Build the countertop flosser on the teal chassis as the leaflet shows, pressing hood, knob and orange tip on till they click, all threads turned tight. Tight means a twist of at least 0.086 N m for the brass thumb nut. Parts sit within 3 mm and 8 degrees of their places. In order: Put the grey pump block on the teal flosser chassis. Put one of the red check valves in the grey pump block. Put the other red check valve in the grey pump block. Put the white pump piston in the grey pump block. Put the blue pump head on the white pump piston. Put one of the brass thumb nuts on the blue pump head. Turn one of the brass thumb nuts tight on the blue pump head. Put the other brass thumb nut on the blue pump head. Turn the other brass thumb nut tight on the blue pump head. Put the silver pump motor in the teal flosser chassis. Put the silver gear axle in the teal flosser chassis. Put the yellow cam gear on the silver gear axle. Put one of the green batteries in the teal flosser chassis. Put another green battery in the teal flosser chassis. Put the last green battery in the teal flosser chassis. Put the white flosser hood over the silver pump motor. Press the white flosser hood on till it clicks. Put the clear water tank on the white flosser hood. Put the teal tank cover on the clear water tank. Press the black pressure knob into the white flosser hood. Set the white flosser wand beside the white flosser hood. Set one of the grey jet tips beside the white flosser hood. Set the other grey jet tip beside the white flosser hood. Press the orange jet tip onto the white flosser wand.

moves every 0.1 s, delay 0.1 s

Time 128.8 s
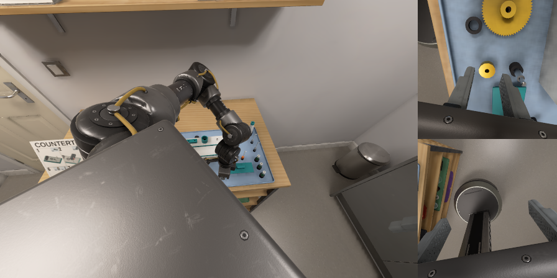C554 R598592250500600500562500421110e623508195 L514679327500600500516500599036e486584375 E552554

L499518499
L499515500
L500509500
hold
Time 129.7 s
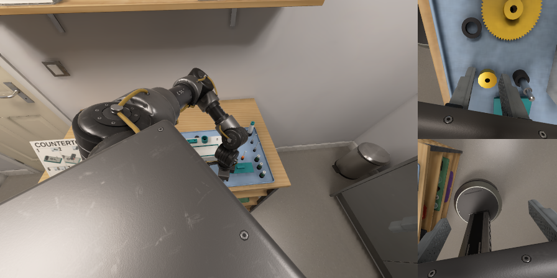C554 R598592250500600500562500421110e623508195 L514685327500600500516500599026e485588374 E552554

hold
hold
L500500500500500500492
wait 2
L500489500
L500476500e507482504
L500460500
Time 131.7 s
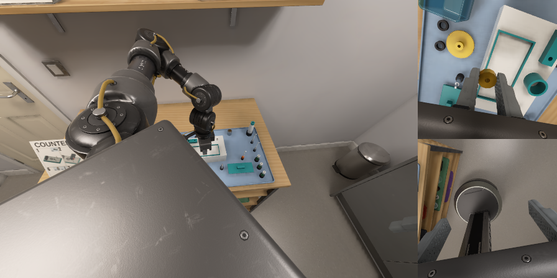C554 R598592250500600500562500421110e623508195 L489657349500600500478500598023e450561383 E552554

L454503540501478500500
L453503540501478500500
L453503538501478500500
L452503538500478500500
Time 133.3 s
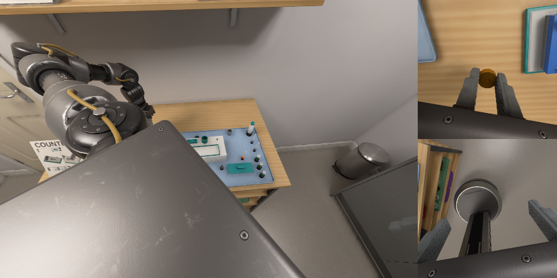C554 R598592250500600500562500421110e623508195 L410663394501600500402500520023e388557350 E552554

L440505504500478501500e491504490
L443508505500482500500
L449511504500486500500
L465513503
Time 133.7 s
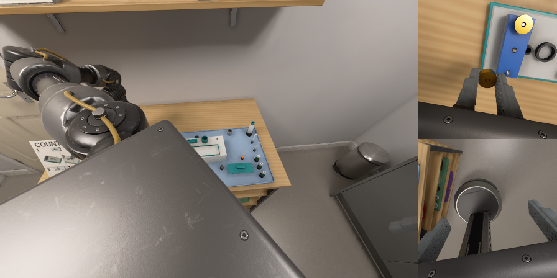C554 R598592250500600500562500421110e623508195 L388665395501600499400501493023e384558347 E552554

L481513502501496501500
L493509501
hold
hold
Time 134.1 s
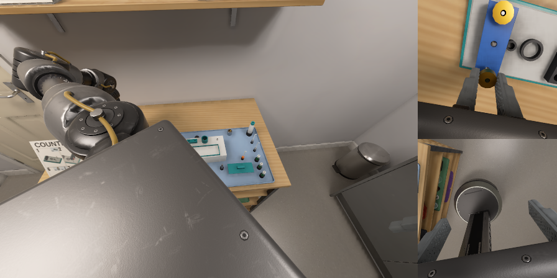C554 R598592250500600500562500421110e623508195 L381670396500600500401500488023e386560348 E552554

hold
hold
L500503499
L501505499
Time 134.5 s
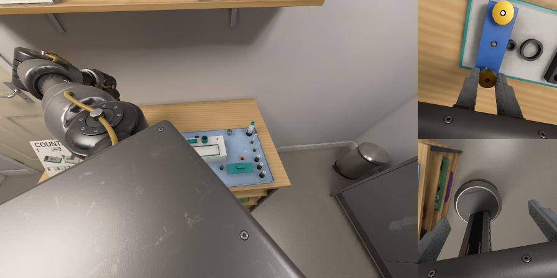C554 R599592250500600500562500421110e623508195 L381669396500600500401500488023e386560348 E552554

L501507499
L501506500
L500507500
L500507500
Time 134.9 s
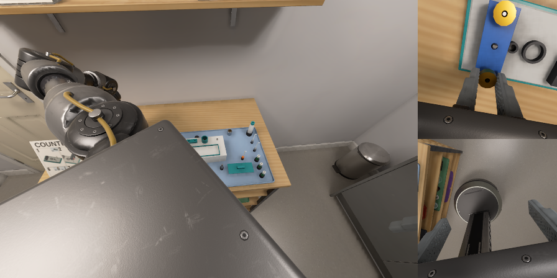C554 R598592250500600500562500421110e623508195 L381672396500600500401500488023e387561349 E552554

L500505500
hold
hold
L500501499500523500500
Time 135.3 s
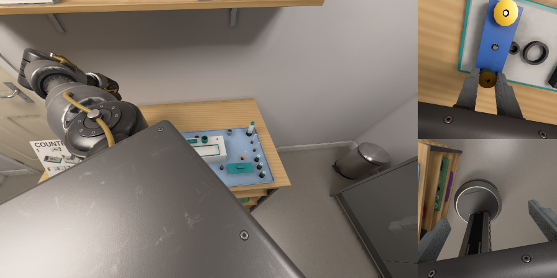C554 R598592250500600500562500421110e623508195 L381674396500600500401500488023e387561350 E552554

L500501499500546500500
L500501499499561500504
L500501499499563500500
L500501499500564500500
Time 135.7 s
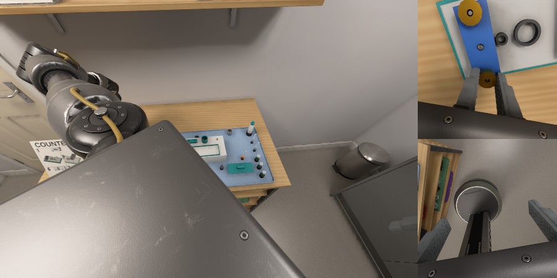C554 R598592250500600500562500421110e623508195 L381674396500600500410500543023e389559352 E552554

L500501500500564500500e505496505
L500501499500564500500
L501501499500564500500
L501501499500564500500
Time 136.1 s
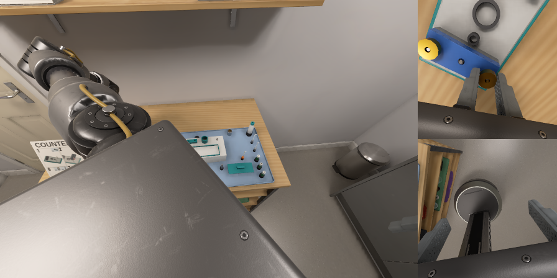C554 R598592250500600500562500421110e623508195 L381674396500600500470500595023e391557354 E552554

L501501499500563500500
L501501499500563500500
L501501499500563500500
L501501499500563500500
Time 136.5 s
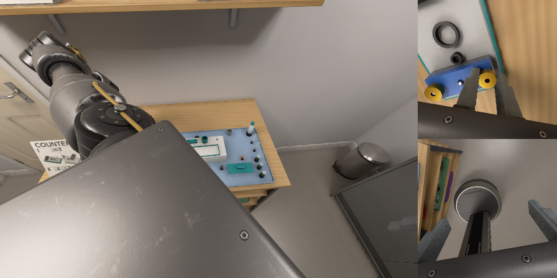C554 R598592250500600500562500421110e623508195 L381674396500600500550500587023e393555356 E552554

L501501499500563500500
L500501499500564500500e502499503
L500501499500564500500
L500501499500563500500
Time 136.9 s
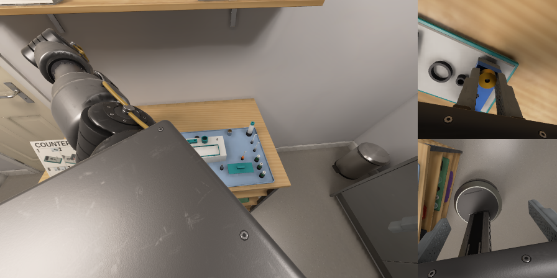C554 R598592250500600500562500421110e623508195 L381674396500600500598500522023e395554358 E552554

L500501499500563500500
L500501499500563500500
L500501499500563500500
L500501499500564500500
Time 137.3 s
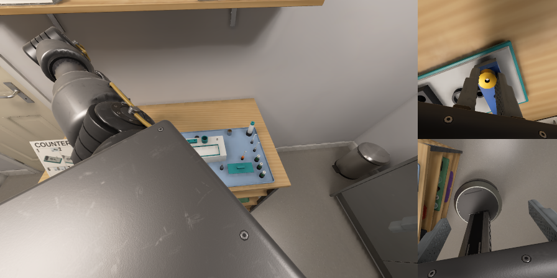C554 R598592250500600500562500421110e623508195 L381674396500600500583500444023e396553359 E552554

L500501499500564500500
L500501499500564500500e500500501
L500501499500560500500
L500501499500540500500
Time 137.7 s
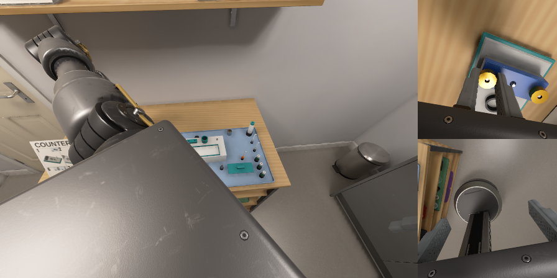C554 R598592250500600500562500421110e623508195 L381674396500600500515500401023e397552360 E552554

L500501499500519500500
hold
hold
hold
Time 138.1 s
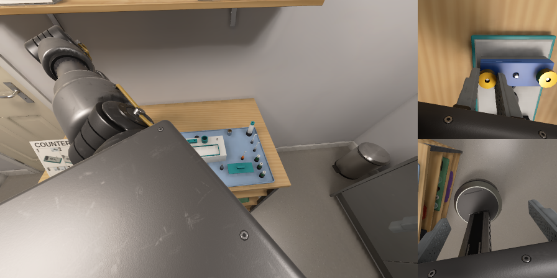C554 R598592250500600500562500421110e623508195 L381674396500600500488500401023e397552360 E552554

L500501499500500500510
hold
hold
L500501499500499500500
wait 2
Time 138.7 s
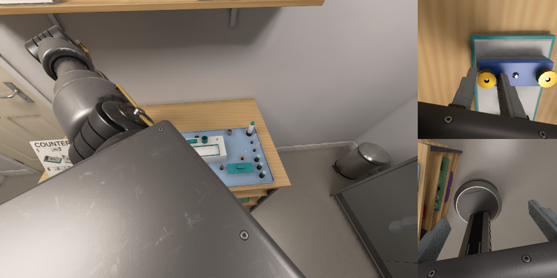C554 R598592250500600500562500421110e623508195 L381674396500600500488500401033e397552360 E552554

L500499500500487500500
L500499500500466500500
L500499500500447500500
L500500500500439500500
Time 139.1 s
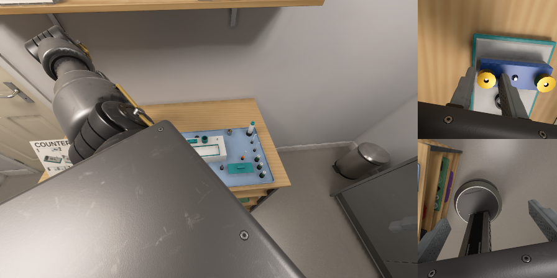C554 R598592250500600500562500421110e623508195 L381674396500600500506500400033e397552360 E552554

L499500500500437500500
L500500500500437500500
Re500500500 L500500500500437500500e495502496
L500499500500437500500
